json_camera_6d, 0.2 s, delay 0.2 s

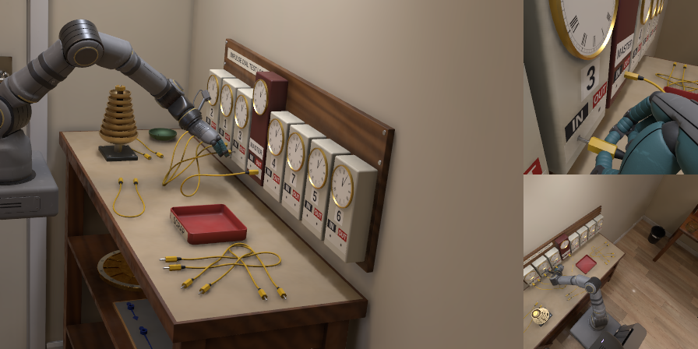R -93 -49 2114, 50 70 51, 40 34 -85, 2, tips 15 27 90, 16 45 92, 5 38 52. Base. Camera 760, 9 -94 -33
{"arm": {"position": [-0.093, -0.049, 2.114], "rotation": [0.768, -0.631, 0.109, 0.400, 0.339, -0.852], "gripper": 0.002, "thumb": [0.015, 0.027, 0.090], "index": [0.016, 0.045, 0.092], "middle": [0.005, 0.038, 0.052]}, "base": [0.000, 0.000, 0.000]}

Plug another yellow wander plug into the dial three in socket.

{"arm": {"position": [-0.098, -0.048, 2.112], "rotation": [0.769, -0.630, 0.108, 0.398, 0.339, -0.852], "gripper": 0.000, "thumb": [0.018, 0.039, 0.083], "index": [0.019, 0.032, 0.083], "middle": [0.005, 0.038, 0.051]}, "base": [0.000, 0.000, 0.000]}
